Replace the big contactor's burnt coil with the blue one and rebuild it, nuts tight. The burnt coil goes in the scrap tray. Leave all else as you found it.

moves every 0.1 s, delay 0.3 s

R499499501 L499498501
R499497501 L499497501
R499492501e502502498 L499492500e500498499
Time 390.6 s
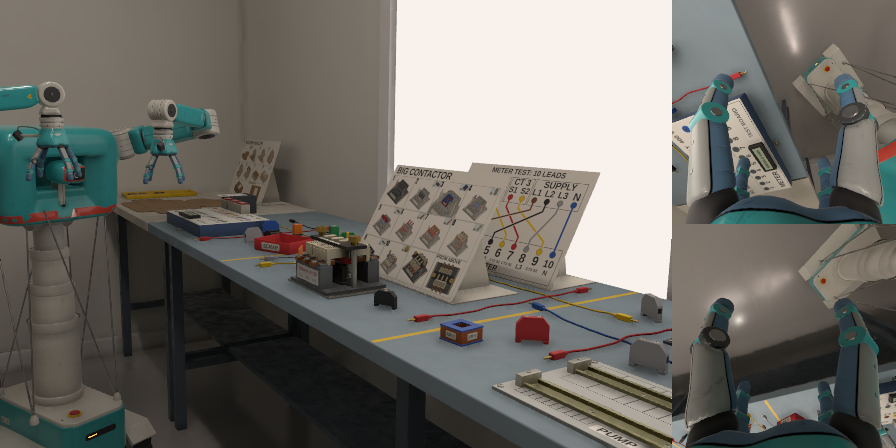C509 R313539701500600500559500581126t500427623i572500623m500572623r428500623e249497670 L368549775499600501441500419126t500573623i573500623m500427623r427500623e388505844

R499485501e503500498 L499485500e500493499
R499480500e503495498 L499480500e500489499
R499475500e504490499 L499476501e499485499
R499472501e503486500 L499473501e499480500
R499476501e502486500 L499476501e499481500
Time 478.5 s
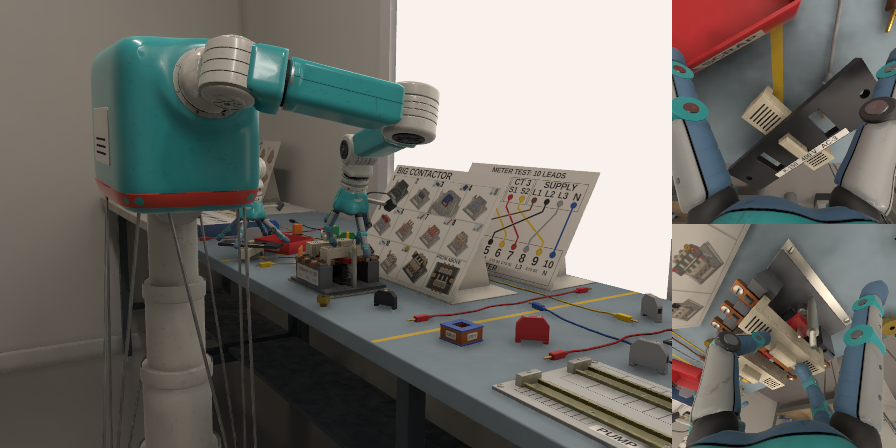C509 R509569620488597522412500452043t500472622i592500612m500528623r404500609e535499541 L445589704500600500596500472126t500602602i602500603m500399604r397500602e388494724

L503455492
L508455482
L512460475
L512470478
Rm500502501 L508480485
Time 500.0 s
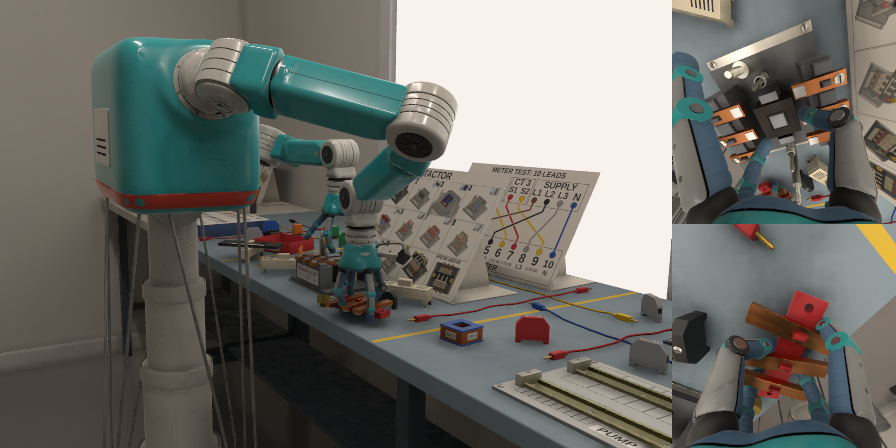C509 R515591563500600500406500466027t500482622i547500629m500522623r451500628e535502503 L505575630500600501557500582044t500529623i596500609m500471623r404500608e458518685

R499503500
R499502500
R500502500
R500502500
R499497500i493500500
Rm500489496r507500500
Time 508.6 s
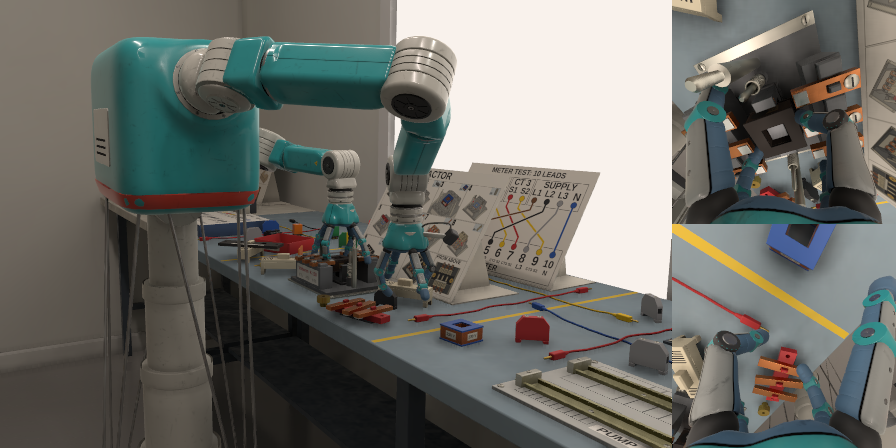C509 R541579546500600500403500476048t500469623i596500609m500530623r410500614e530486484 L505580630500600500560501580054t500524623i576500622m500456623r424500621e457520684

R524500483500503499500 L499474500
R510499492 L499460499
L497449504500503500500
L492452518500510500500
R499499500 L488467533500517500500t500487494
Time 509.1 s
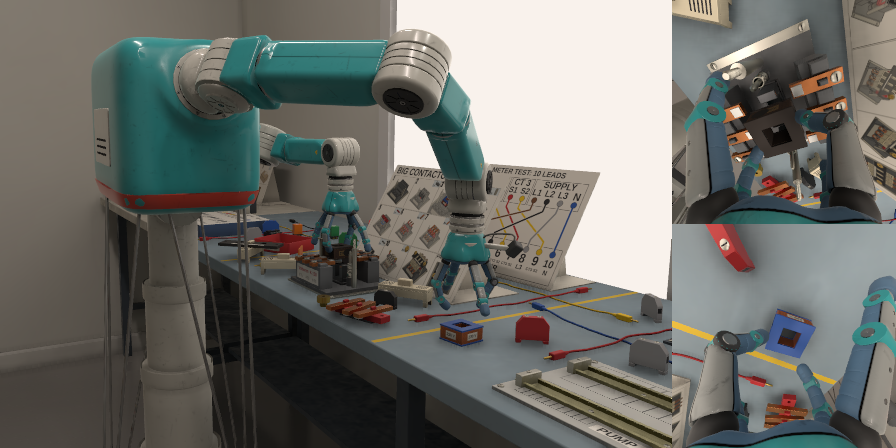C509 R561580532500600500401500484048t500469623i596500609m500530623r410500614e528486481 L505570630500600500559500580054t500525623i576500622m500457623r424500622e459515686

L484489545500524500500
L481505553501528500500
L479511555501529500500
R499498500 L480511555500530500500
L480511555500530501500
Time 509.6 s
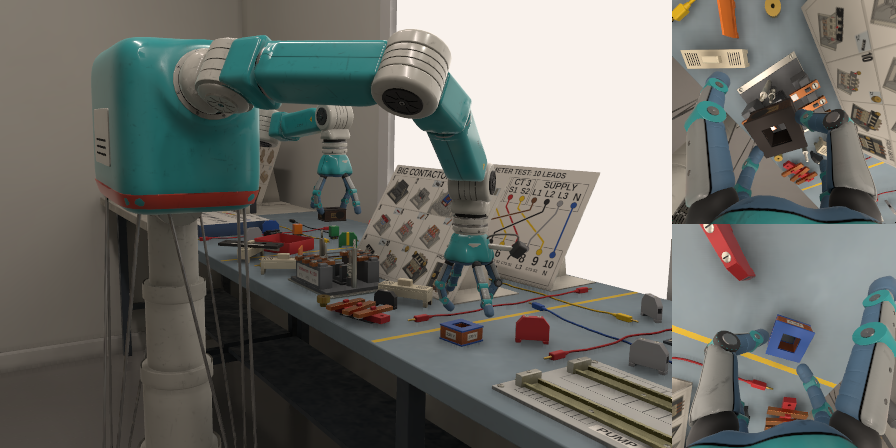C509 R561580532500600500401500484048t500469623i596500609m500530623r410500614e528486481 L500555647500600500580500560054t500524623i576500622m500457623r424500622e449506703

L480511555501530501500
L481511555501530500500
L481511555501530500500
L480510555501530500500
L480510555500530500500
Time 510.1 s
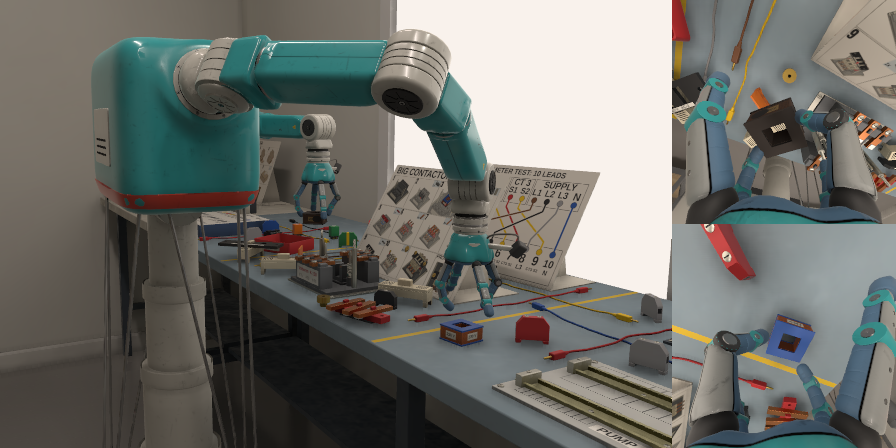C509 R561580532500600500401500484048t500469623i596500609m500530623r410500614e528486481 L491561674500600500599500514054t500524623i576500622m500457623r424500622e431503715

L480510555500530500500
L481511554501530500500
L481511554501530500500
L481510555500530501500
L481510555500530500500
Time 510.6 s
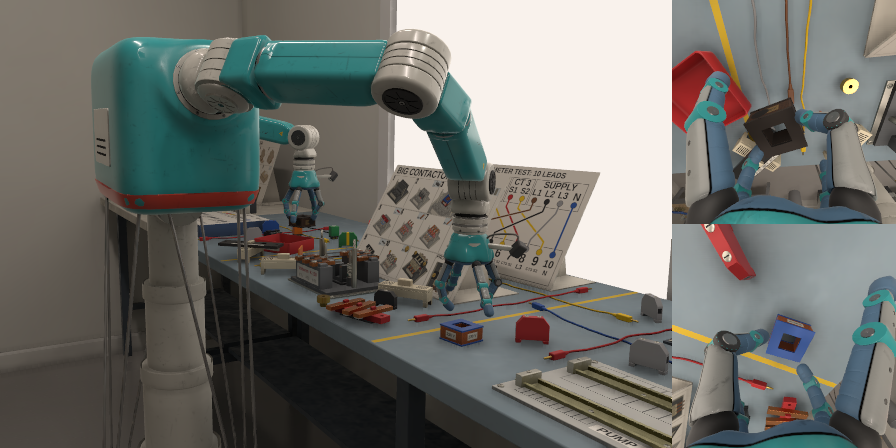C509 R561580532500600500401500484048t500469623i596500609m500530623r410500614e528486481 L480569708500600499589499454054t500524623i576500622m500457623r424500622e410497723

L483511548501527500500
L488511532501519500500
L493510518501511500500
L496506508500505500500
L499502503500502500500
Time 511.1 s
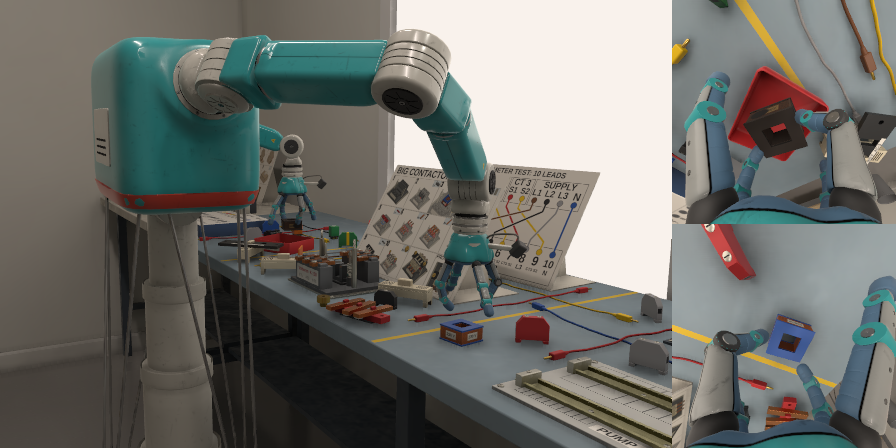C509 R561580532500600500401500484048t500469623i596500609m500530623r410500614e528486481 L470576736500600500555500416054t500524623i576500622m500457623r424500622e404497724

hold
hold
hold
hold
hold
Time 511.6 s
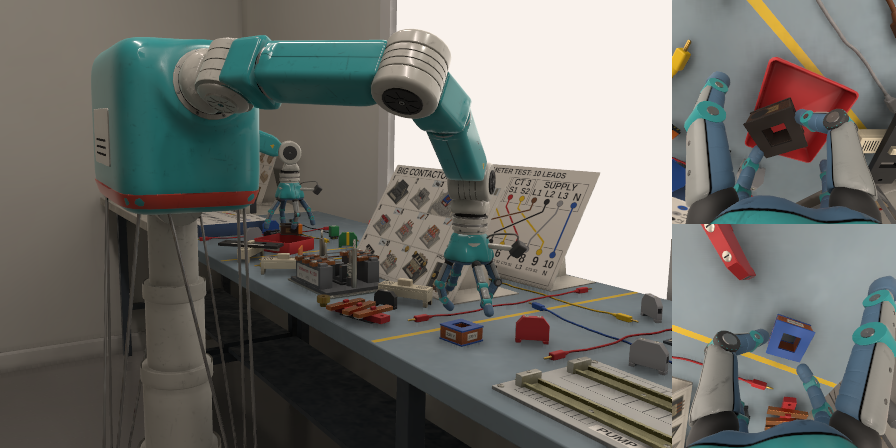C509 R561580532500600500401500484048t500469623i596500609m500530623r410500614e528486481 L469580739500600500548500412054t500524623i576500622m500457623r424500622e404498724

hold
R500500499
hold
R499499500
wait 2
L496498496500498500500
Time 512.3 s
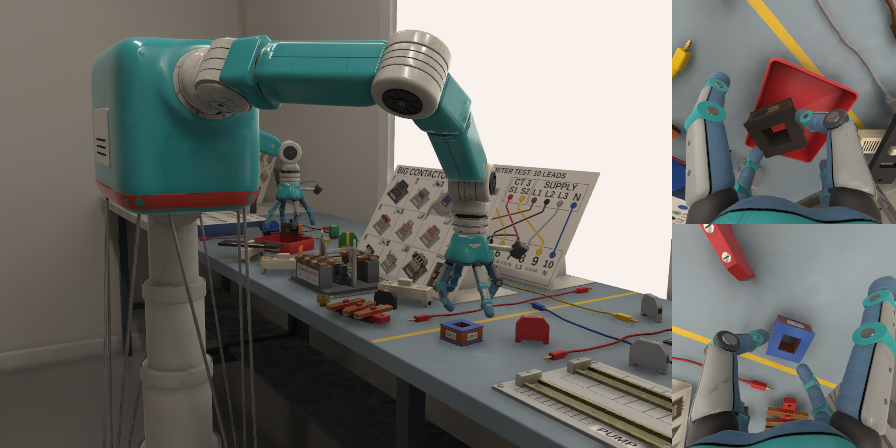C509 R561580532500600500401500484048t500469623i596500609m500530623r410500614e528486481 L469580739500600500548500412054t500524623i576500622m500457623r424500622e404498724

L493498491500495500500
L492498489500494500500
L492498491500495500500
L495498494500496500500
L498498497
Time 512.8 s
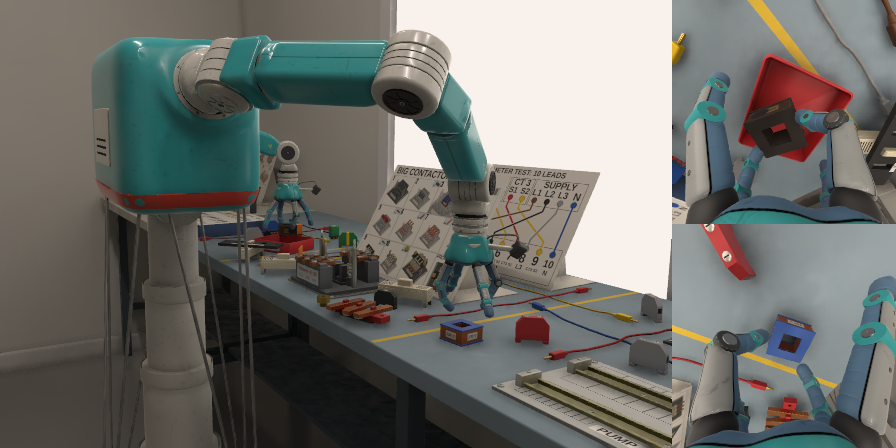C509 R561580532500600500401500484048t500469623i596500609m500530623r410500614e528486481 L468580737500600500552500415054t500524623i576500622m500457623r424500622e402498724

L499497499
hold
hold
hold
L499500499
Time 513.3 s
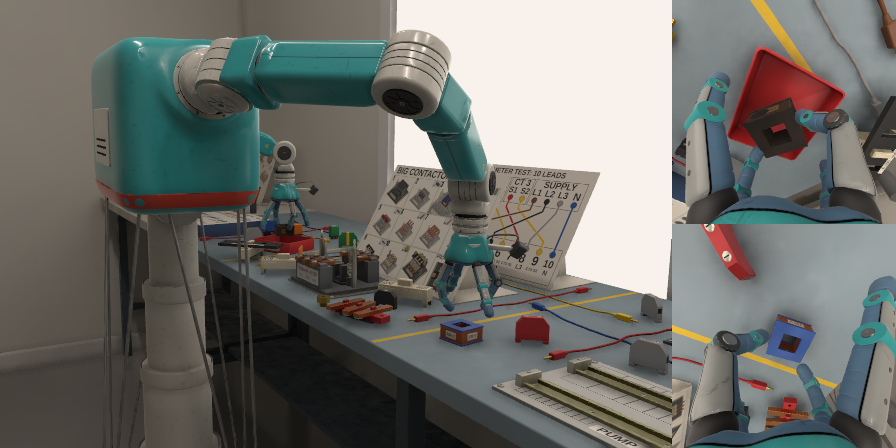C509 R561580532500600500401500484048t500469623i596500609m500530623r410500614e528486481 L466580735500600499556500417054t500524623i576500622m500457623r424500622e400497724

L499502499501500499500
L499503499
L499503500
L499504500
L499504499
L499503499
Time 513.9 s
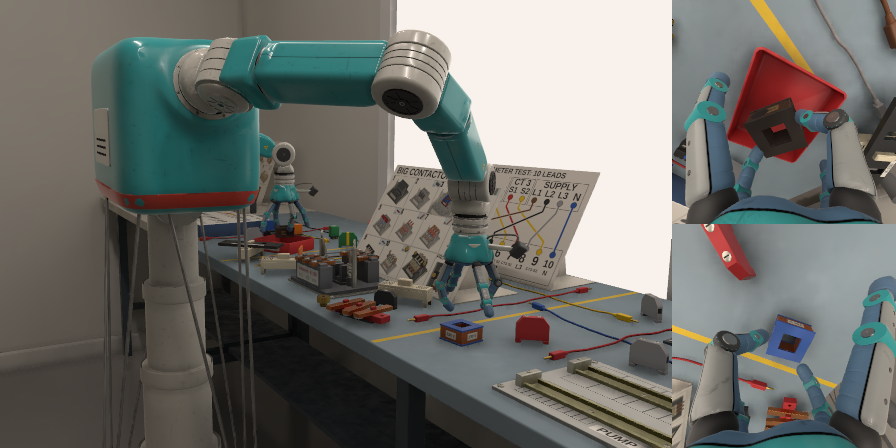C509 R561580532500600500401500484048t500469623i596500609m500530623r410500614e528486481 L466581735501600500556500417054t500524623i576500622m500457623r424500622e400497724

L500503500
L500503500
L499503500
L499503500
L500503499t500486494m500521496
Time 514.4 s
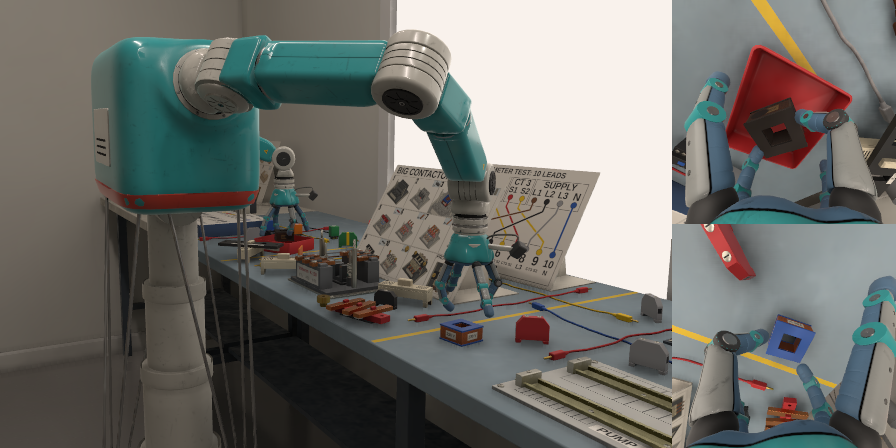C509 R561580532500600500401500484048t500469623i596500609m500530623r410500614e528486481 L466584735501600500556500417054t500524623i576500622m500457623r424500622e401500724

L500503499
L499503499
L499503500
L499503500
L499503500
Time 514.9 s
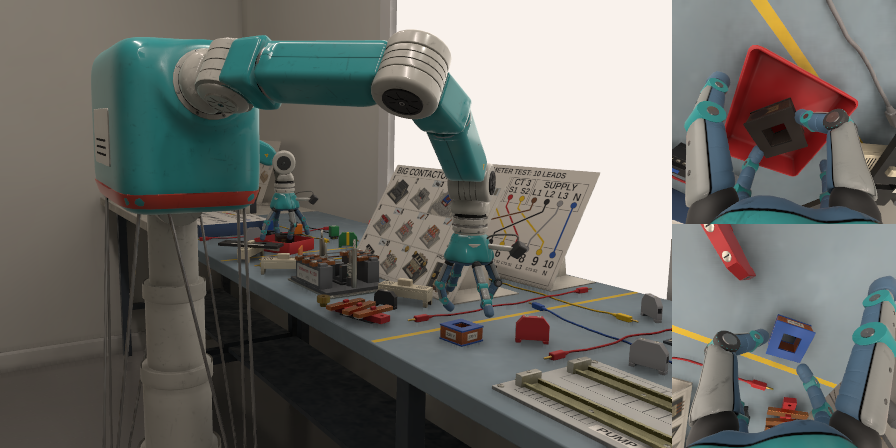C509 R561580532500600500401500484048t500469623i596500609m500530623r410500614e528486481 L466587735501600500556500417054t500524623i576500622m500457623r424500622e401501723

L499503500
L499503499
L500503499
L499498500
L499497500
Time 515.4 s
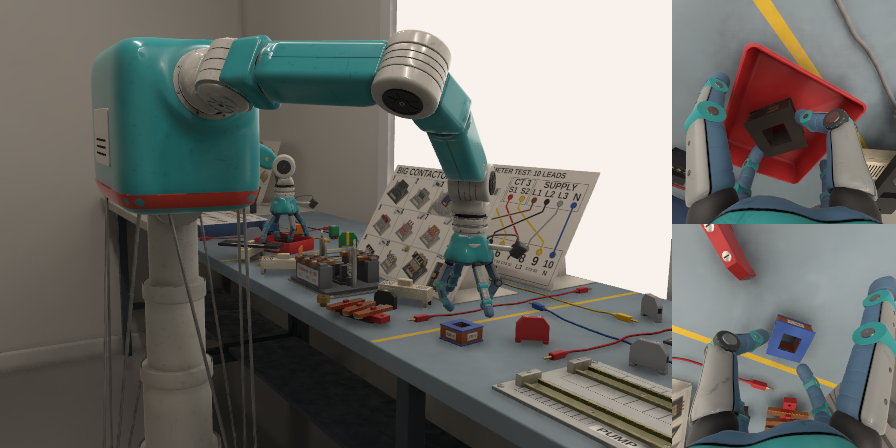C509 R561580532500600500401500484048t500469623i596500609m500530623r410500614e528486481 L466590735501600500556500417054t500524623i576500622m500457623r424500622e402503723

hold
hold
hold
hold
L499498499t500500499m500504500
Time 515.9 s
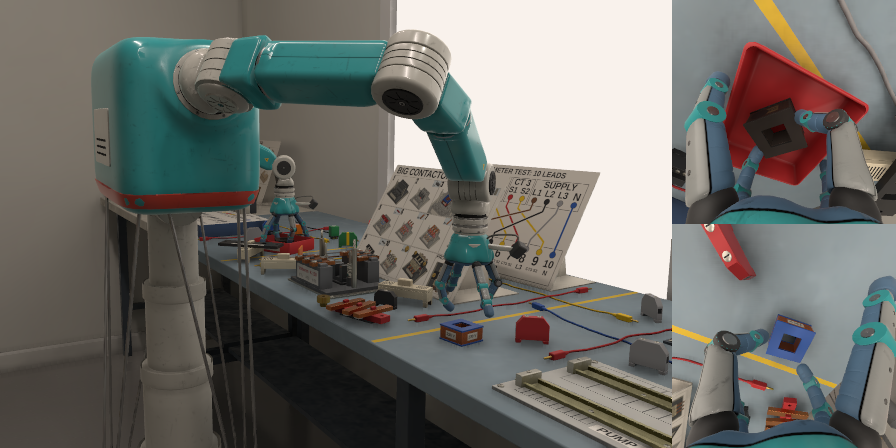C509 R561580532500600500401500484048t500469623i596500609m500530623r410500614e528486481 L466590735501600500556500417054t500524622i576500622m500457623r424500622e402503723

Lt500507500m500492500
Lt500506499m500492500
Lt500506499m500492500
Lt500502500m500492499
Lt500500501m500495500
Lm500497500
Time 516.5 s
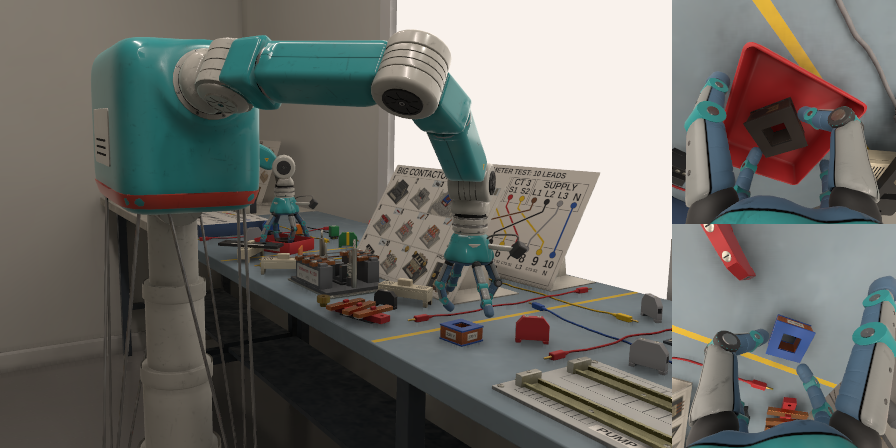C509 R561580532500600500401500484048t500469623i596500609m500530623r410500614e528486481 L466590735501600500556500417065t500530622i576500622m500451624r424500622e402503723

hold
hold
Rt500501500m500508501 L500499500t500499500
Lt500498500
Rm500508501
Rm500508501 L499499499
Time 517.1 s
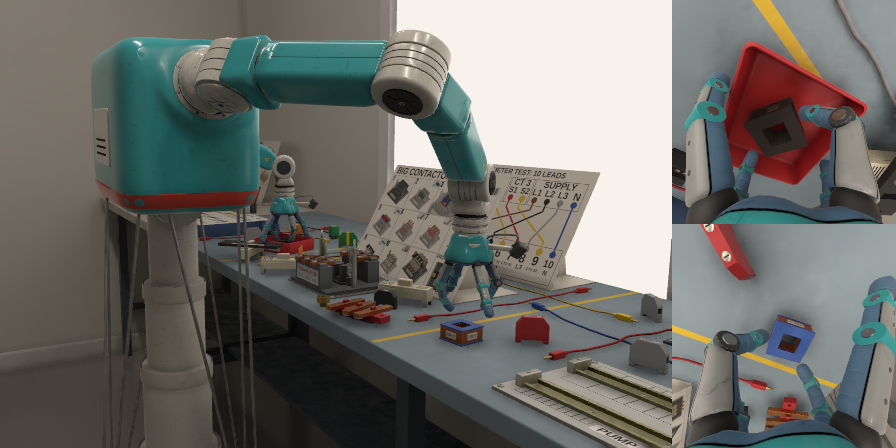C509 R561580532500600500401500484048t500469623i596500609m500531623r410500614e528486481 L466590735501600500556500417072t500530623i576500622m500445623r424500622e402503723

Rm500508501
Rm500508500
Rm500507500
Rm500506499
Rm500506499
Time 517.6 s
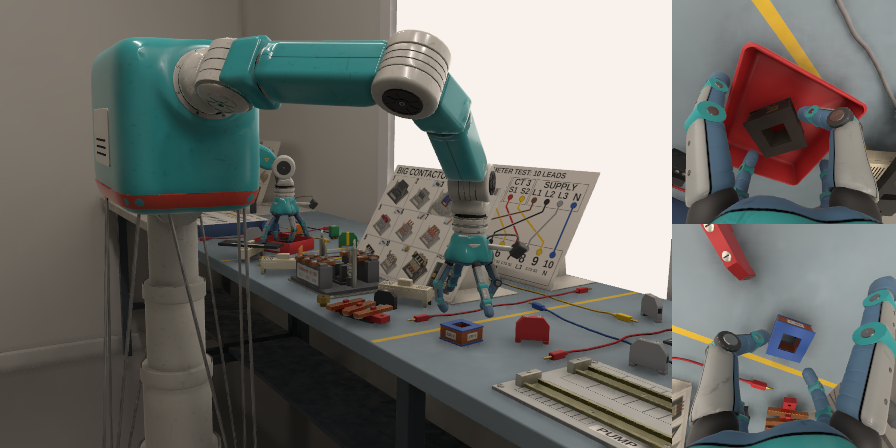C509 R561580532500600500401500484060t500470623i596500609m500544625r410500614e528486481 L466590735501600500556500417070t500529623i576500622m500445623r424500622e402503723

Rm500506499
Rm500506499
hold
R500500500 L500497500
R500509500 L500487500
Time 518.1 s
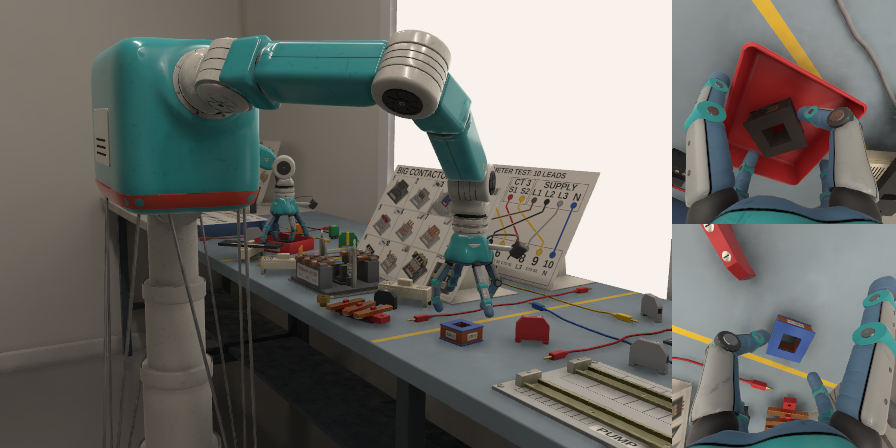C509 R561580532500600500401500484068t500470623i596500609m500552624r410500614e528486481 L466590735501600500556500417070t500529623i576500622m500445623r424500622e402503723

R501518499 L499477497500499500500
R501520499 L500476484499494500500
R500518499 L501479468497489500500
R499510499 L502485455495484501500
L503491446494481501500
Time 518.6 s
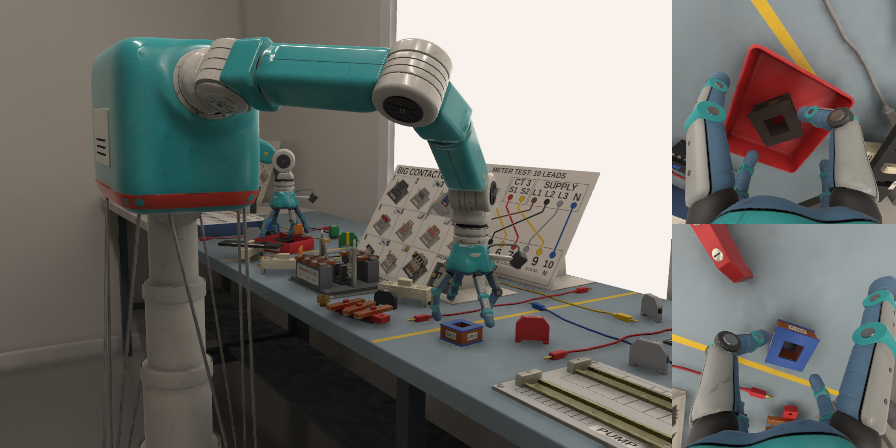C509 R561587532500600500401500484071t500470623i596500609m500554623r410500614e529490483 L466583732501600500559499419070t500529623i576500622m500445623r424500622e400499724

L503494442494480501500
L502495442494479502500
L503495441494479502500
L503494442494479503500
L503494442494479503500
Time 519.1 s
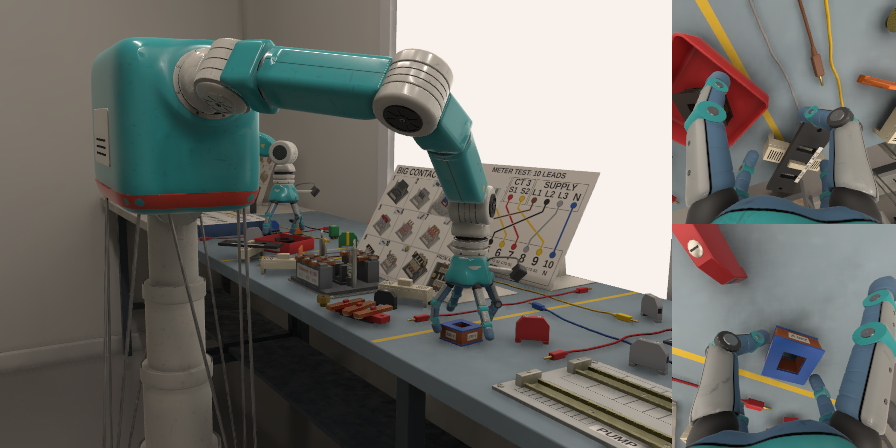C509 R561590532500600500401500484071t500470623i596500609m500554623r410500614e529492484 L467578707500600491581495441070t500529623i576500622m500445623r424500622e400498724

L504494442494479503500
L503494442494479504500
L503495445494481504500e522517492
L502501458495485503500
L501506473497490502500
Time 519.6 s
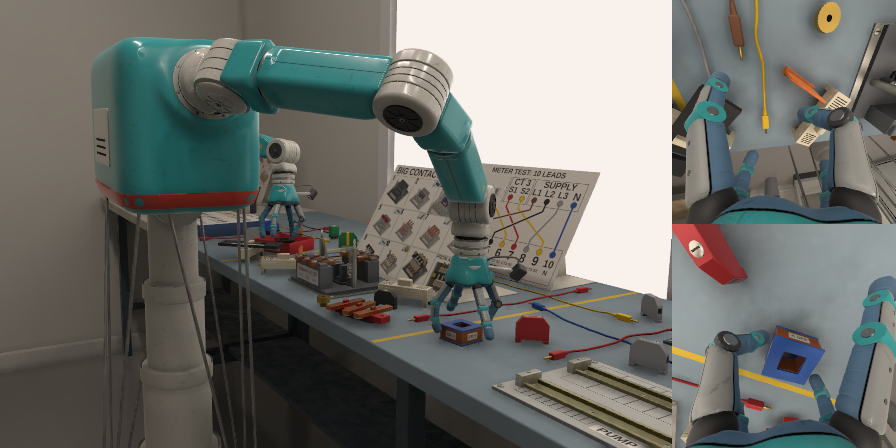C509 R561590532500600500401500484071t500470623i596500609m500554623r410500614e529492484 L469576674500598480597496477070t500529623i576500622m500445623r424500622e407506722

L499506487498495501500
L499502496
L500499500500500500500
hold
Rt500499500m500496500r494500495 L499499500
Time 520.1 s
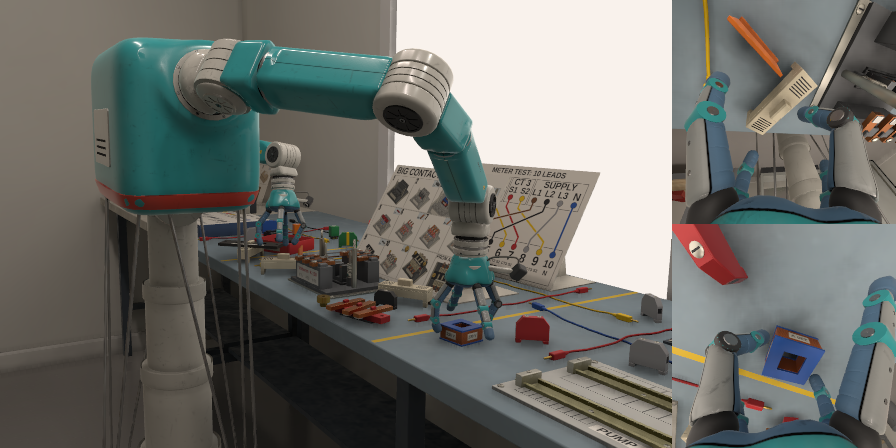C509 R561590532500600500401500484071t500470623i596500609m500554623r410500614e529492484 L470577658500597474600499497070t500529623i576500622m500445623r424500622e415514718

Rm500488500
R499499500r494500495
Rm500488500
Rt500502500m500499500
Rt500507498i499500501m500494499r501500500
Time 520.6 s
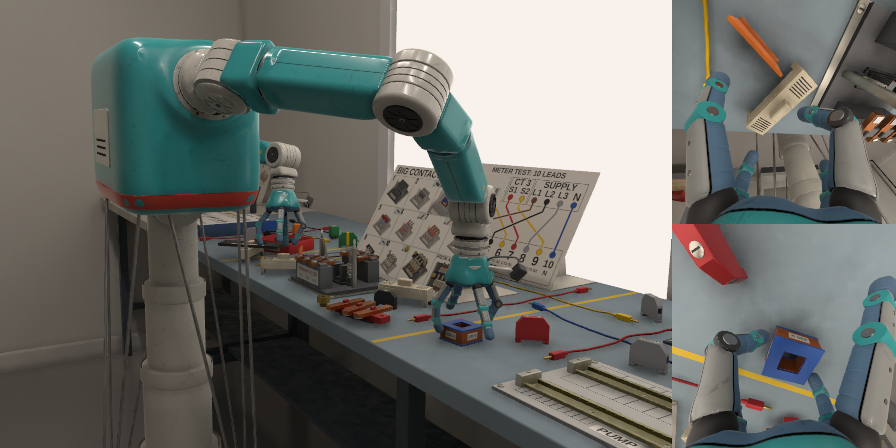C509 R561590532500600500401500484064t500469623i596500609m500547623r405500610e529492484 L470577658500597475600499497070t500529623i576500622m500445623r424500622e415514718

Rt500512496i495500504m500487498r504500503
Rt500516494m500479495r505500504
Ri495500504r505500504
Rt500514495i495500504m500479495r505500504
Rt500514495i495500504r505500504
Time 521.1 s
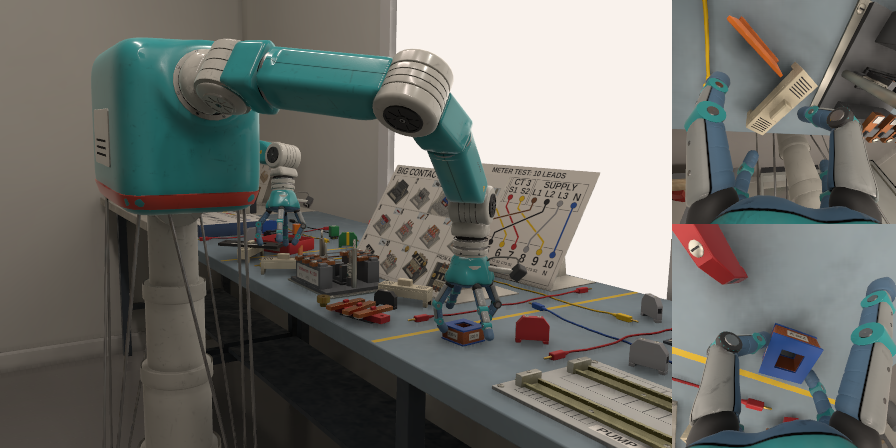C509 R561590532500600500401500484055t500474622i592500612m500542623r407500611e529492484 L470577658500597475600499497070t500529623i576500622m500445623r424500622e415514718

Ri494500504r506500504
Ri494500504r506500504
Ri495500503r506500504
Ri495500503r506500503
hold
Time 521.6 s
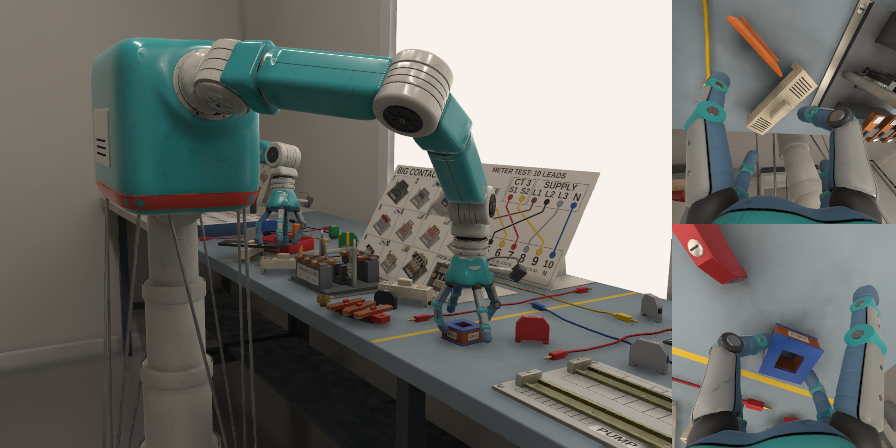C509 R561590532500600500401500484054t500475623i585500617m500542623r415500617e529492484 L470577658500597475600499497070t500529623i576500622m500445623r424500622e415514718

hold
R500489500i497500501r504500502
R499480502
R492473514
R483470527500501500500i497500501r502500501
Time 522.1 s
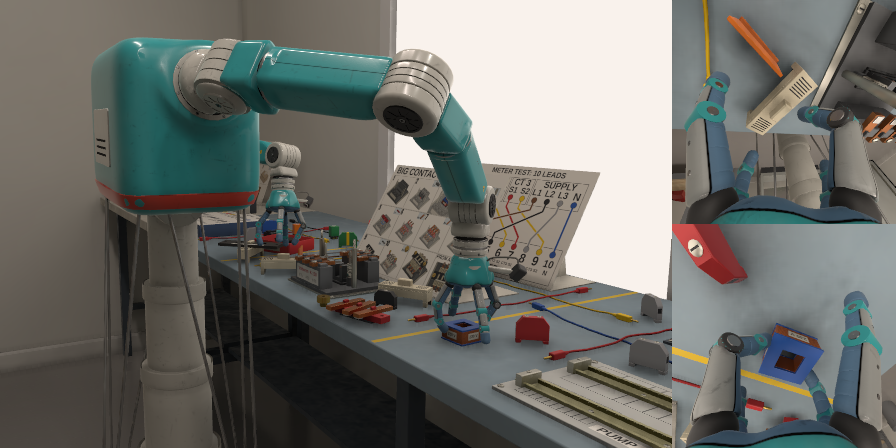C509 R561589532500600500401500484054t500475623i580500620m500542623r421500620e529491483 L470577658500597475600499497070t500529623i576500622m500445623r424500622e415514718

R477473540e508491515
R473479547e512496525
R471482550e513498529
R471482550
R471482550500501500500
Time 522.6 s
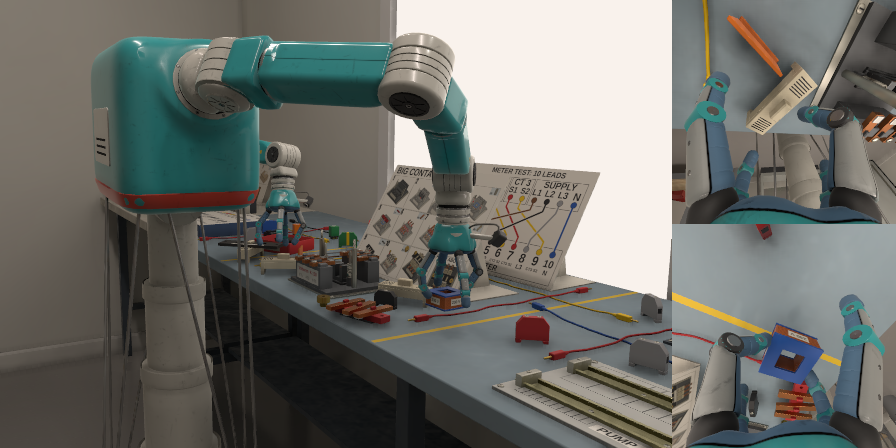C509 R552576548500600500401501485054t500475623i576500621m500542623r424500622e532486489 L470577658500597475600499497070t500529623i576500622m500445623r424500622e415513718

R471482550
R470482550
R470481551
R471482550500501501500e504499548
R471482550e501497550
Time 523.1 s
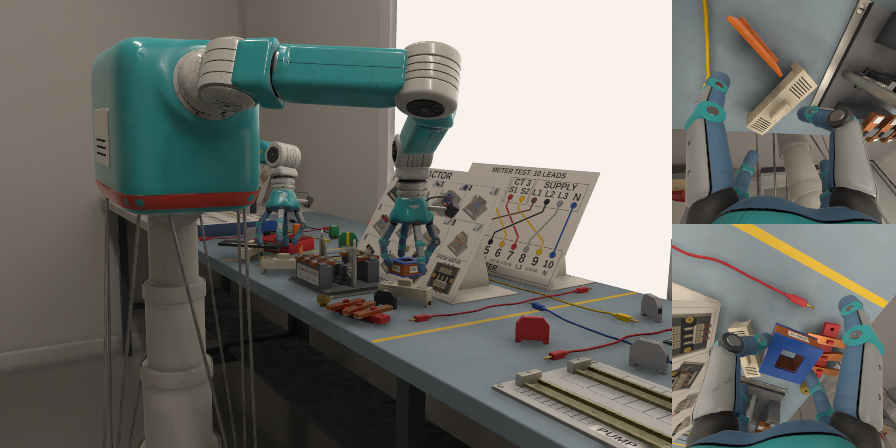C509 R538568573501600500401501486054t500475623i576500621m500542623r424500622e537487504 L470577658500597475600499497070t500529623i576500622m500445623r424500622e415514718

R471482549e498497549
R471483549e494498551
R471482550501500500500e490496552
R471482550
R470486550
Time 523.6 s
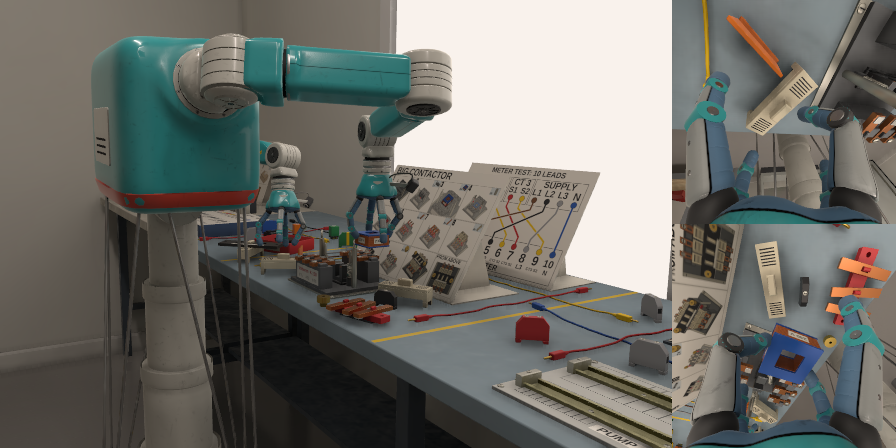C509 R521559603500600499401500487054t500475623i576500621m500542623r424500622e538486535 L470577658500597474600500497070t500529623i576500622m500445623r424500622e415514718

R472495547500501500500
R480518532
R490539516
R497539504
R499527500
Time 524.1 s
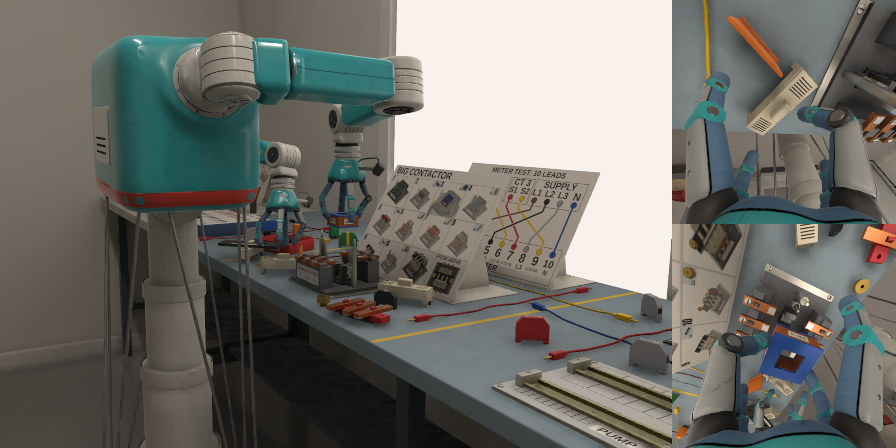C509 R507557628500600499401500487054t500475623i576500621m500542623r424500622e529488560 L470577658500597474600499497070t500529623i576500622m500445623r424500622e415513718

R499514499
R499505499
R499500499
hold
R499498500
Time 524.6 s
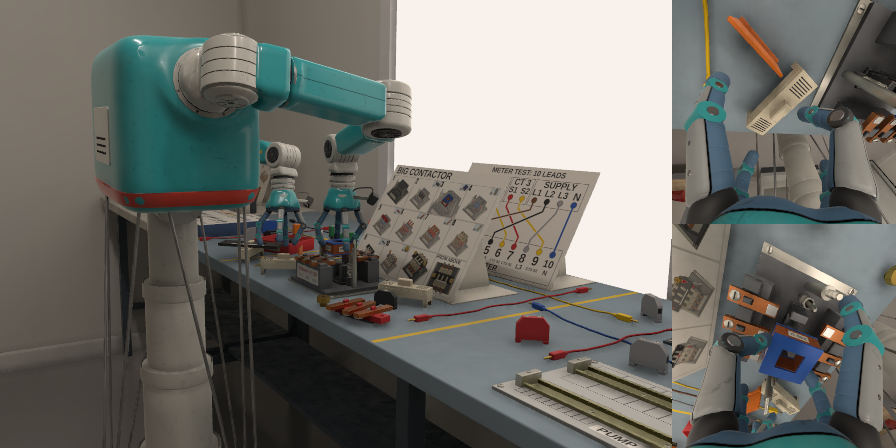C509 R507571629500600500401500488054t500475623i576500621m500542623r424500622e526497563 L470577658500597475600499497070t500529623i576500622m500445623r424500622e415513718

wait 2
R499498499
R499500499e501497500
R499502499501501500500
R499503500
R499503500
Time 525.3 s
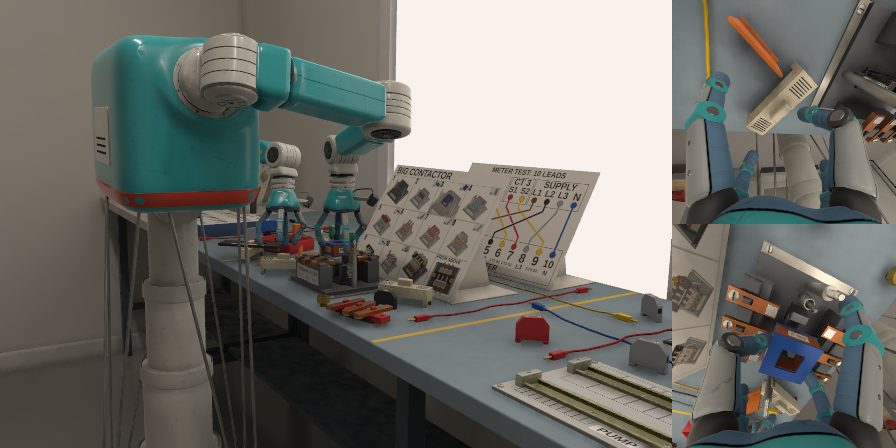C509 R507571629500600500401500487054t500475623i576500621m500542623r424500622e526497563 L470577658500597475600499497070t500529623i576500622m500445623r424500622e415513718

R499503500
R499503499
R499503499500501500500
R499503499
R499504500500502500500
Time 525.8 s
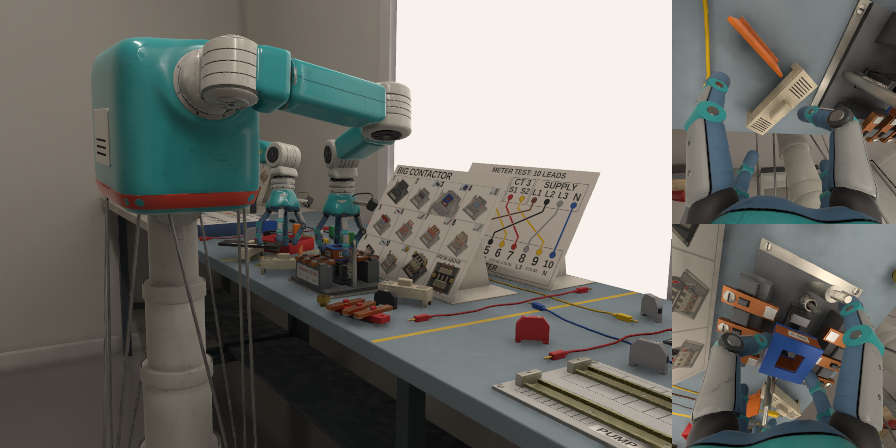C509 R506574629500600501401500488054t500475623i576500621m500542623r424500622e526498563 L470577658500597475600499497070t500529623i576500622m500445623r424500622e415514718

R500504500500503500500
R500503499
R499503499
R499503500
R499503500
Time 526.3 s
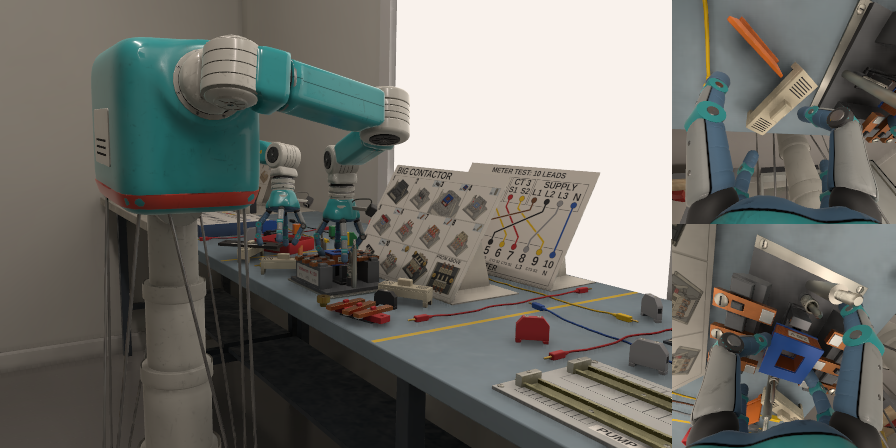C509 R506577629500600500400500492054t500475623i576500621m500542623r424500622e525500563 L470577658500597475600499497070t500529623i576500622m500445623r424500622e415514718

R499503500
R499503500
R499503500
R499503499
R499503499
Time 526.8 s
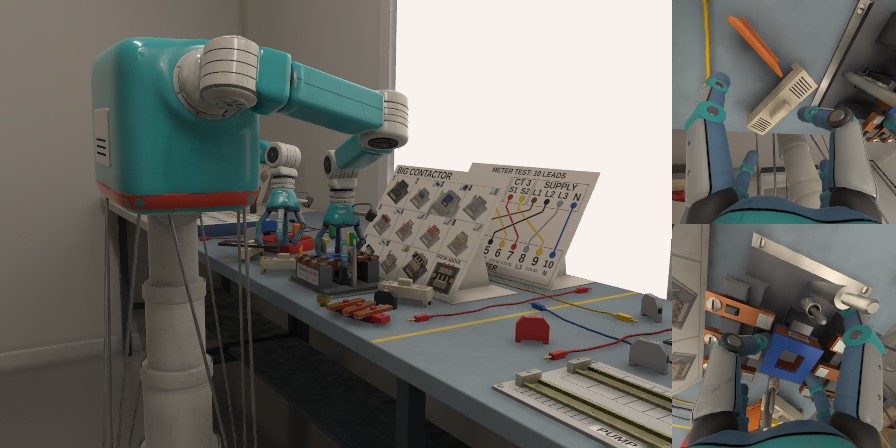C509 R506580629500600500400500492054t500475623i576500621m500542623r424500622e524502563 L470577658500597475600499497070t500529623i576500622m500445623r424500622e415514718

R500503500
R500504500
R499503499
R499502499
hold
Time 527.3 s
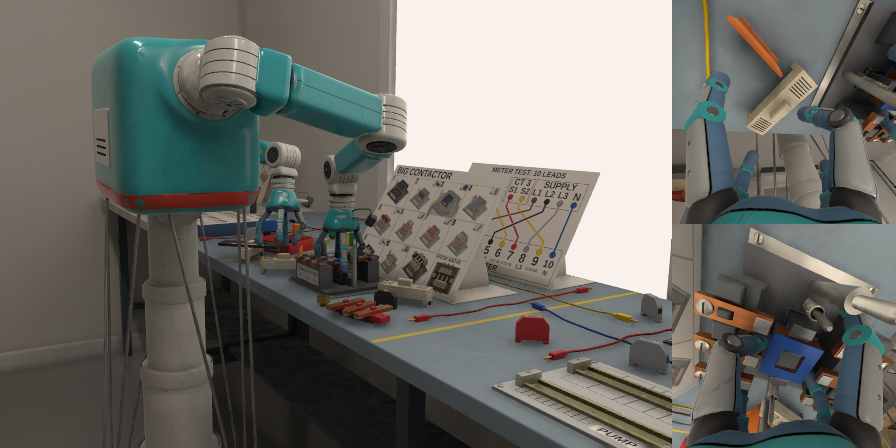C509 R506583629500600501400500492054t500475623i576500621m500542623r424500622e524504563 L470577658500597475600499497070t500529623i576500622m500445623r424500622e415514718

R499501499500500499500
hold
hold
Rt500498500i499500501m500502500
Rt500496500m500508500
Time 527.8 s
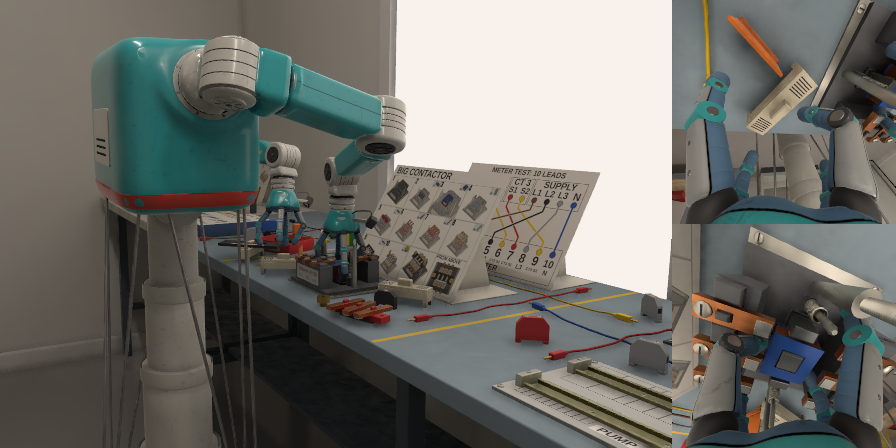C509 R507583629500600501400500492053t500475623i576500621m500542623r424500622e524504563 L470577658500597475600499497070t500529623i576500622m500445623r424500622e415514718

Rt500495500m500508500
Rt500494500m500509500
hold
Rt500493502
hold
R499501499
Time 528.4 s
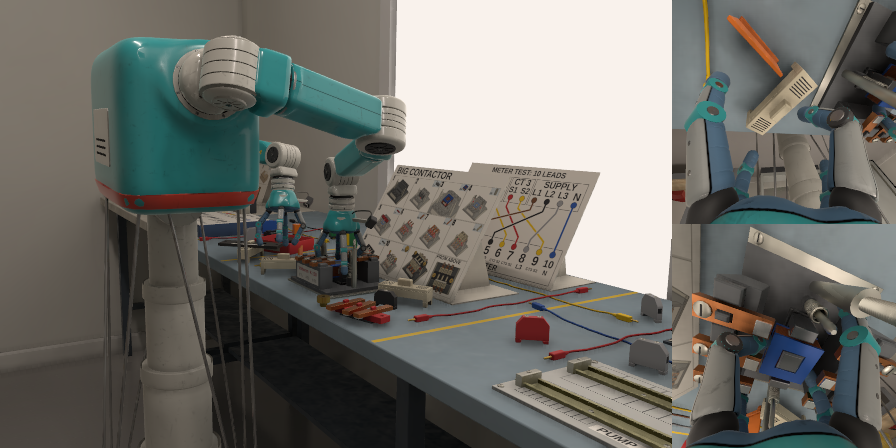C509 R507583629500600501400500492056t500474622i575500622m500543623r424500622e524504563 L470577658500597475600499497070t500529623i576500622m500445623r424500622e415514718

hold
hold
R499494499
R499486499
R499480499t500503499m500505499
